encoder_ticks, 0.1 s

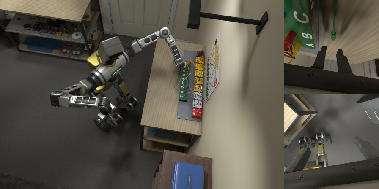R joints -7 126 30 107 -49 96 -148, 339 -318 335, 0 0 -100, 0 -100 0, 110. L joints -49 122 11 94 -95 79 -34, 337 560 61, -33 55 -77, -87 -50 1, 26. Torso joints 323. Base. Camera 836 -627 1634, -30 39 -87, 77 64 3
1969,3485,2394,3268,1490,3146,363,110,1485,3437,2170,3116,967,2950,1656,26,323,0,0,2048

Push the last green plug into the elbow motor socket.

1969,3485,2394,3268,1490,3146,363,110,1474,3439,2172,3113,963,2939,1659,26,323,0,0,2048
